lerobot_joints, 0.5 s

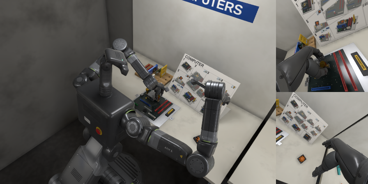R joints 147 86 -83 107 97 -108 22, 341 -445 333, 0 0 -100, 100 0 0, 96, tips 15 -12 123, 21 106 124, 4 106 125, -13 107 122, -28 104 102. L joints 117 5 -107 110 70 -86 119, 440 -50 68, 0 -1 -100, -98 -21 0, 34, tips 15 -22 124, 23 -71 125, 6 -71 125, -10 -40 66, -22 -39 59. Torso joints 203. Base. Camera -424 -666 1110, 53 49 -69, 69 -72 1
{"right_j1.pos": 147.0, "right_j2.pos": 85.9, "right_j3.pos": -83.4, "right_j4.pos": 107.3, "right_j5.pos": 96.7, "right_j6.pos": -107.9, "right_j7.pos": 22.5, "right_grip.pos": 100, "right_thumb_x.pos": 14.9, "right_thumb_y.pos": -12.0, "right_thumb_z.pos": 123.1, "right_index_x.pos": 21.1, "right_index_y.pos": 105.6, "right_index_z.pos": 124.2, "right_middle_x.pos": 3.9, "right_middle_y.pos": 106.3, "right_middle_z.pos": 125.3, "right_ring_x.pos": -12.6, "right_ring_y.pos": 106.7, "right_ring_z.pos": 121.6, "right_little_x.pos": -28.2, "right_little_y.pos": 104.4, "right_little_z.pos": 102.2, "left_j1.pos": 117.3, "left_j2.pos": 5.2, "left_j3.pos": -106.6, "left_j4.pos": 109.5, "left_j5.pos": 70.0, "left_j6.pos": -85.7, "left_j7.pos": 118.9, "left_grip.pos": 35, "left_thumb_x.pos": 14.9, "left_thumb_y.pos": -22.4, "left_thumb_z.pos": 124.2, "left_index_x.pos": 23.3, "left_index_y.pos": -71.3, "left_index_z.pos": 125.3, "left_middle_x.pos": 6.2, "left_middle_y.pos": -70.8, "left_middle_z.pos": 125.0, "left_ring_x.pos": -10.2, "left_ring_y.pos": -40.1, "left_ring_z.pos": 65.7, "left_little_x.pos": -21.7, "left_little_y.pos": -39.3, "left_little_z.pos": 59.4, "t1.pos": 202.9, "forward.pos": 0.0, "left.pos": 0.0, "turn_left.pos": 0.0}

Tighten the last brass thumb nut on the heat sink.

{"right_j1.pos": 147.0, "right_j2.pos": 85.9, "right_j3.pos": -83.4, "right_j4.pos": 107.5, "right_j5.pos": 96.7, "right_j6.pos": -107.9, "right_j7.pos": 22.6, "right_grip.pos": 100, "right_thumb_x.pos": 14.9, "right_thumb_y.pos": -12.0, "right_thumb_z.pos": 123.1, "right_index_x.pos": 21.1, "right_index_y.pos": 105.6, "right_index_z.pos": 124.3, "right_middle_x.pos": 3.9, "right_middle_y.pos": 106.3, "right_middle_z.pos": 125.3, "right_ring_x.pos": -12.6, "right_ring_y.pos": 106.7, "right_ring_z.pos": 121.6, "right_little_x.pos": -28.2, "right_little_y.pos": 104.3, "right_little_z.pos": 102.2, "left_j1.pos": 107.1, "left_j2.pos": -7.3, "left_j3.pos": -98.8, "left_j4.pos": 84.1, "left_j5.pos": 86.4, "left_j6.pos": -115.4, "left_j7.pos": 156.5, "left_grip.pos": 25, "left_thumb_x.pos": 14.9, "left_thumb_y.pos": -26.4, "left_thumb_z.pos": 124.2, "left_index_x.pos": 23.4, "left_index_y.pos": -69.1, "left_index_z.pos": 125.3, "left_middle_x.pos": 6.2, "left_middle_y.pos": -68.9, "left_middle_z.pos": 125.0, "left_ring_x.pos": -10.3, "left_ring_y.pos": -40.1, "left_ring_z.pos": 65.3, "left_little_x.pos": -21.0, "left_little_y.pos": -39.4, "left_little_z.pos": 58.8, "t1.pos": 203.3, "forward.pos": 0.0, "left.pos": 0.0, "turn_left.pos": 0.0}
